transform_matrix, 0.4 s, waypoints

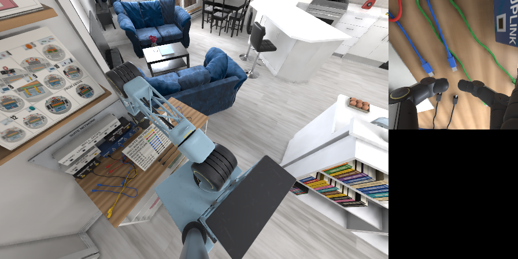R 766 47 876, 2 -12 -99, 99 -13 4, 16, tips 0 -21 158, 30 125 157, 0 19 160, -30 125 157. Base. Camera -7 157 1898, 41 -35 -84, -65 -76 0
matrix: 0.131 0.991 0.024 0.766 0.985 -0.127 -0.115 0.047 -0.111 0.039 -0.993 0.876; gripper: 0.016; thumb: 0.000 -0.021 0.158; index: 0.030 0.125 0.157; middle: 0.000 0.019 0.160; ring: -0.030 0.125 0.157
base: 0.000 0.000 0.000

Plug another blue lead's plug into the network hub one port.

matrix: 0.035 0.998 0.046 0.701 0.913 -0.014 -0.408 0.080 -0.407 0.057 -0.912 0.879; gripper: 0.017
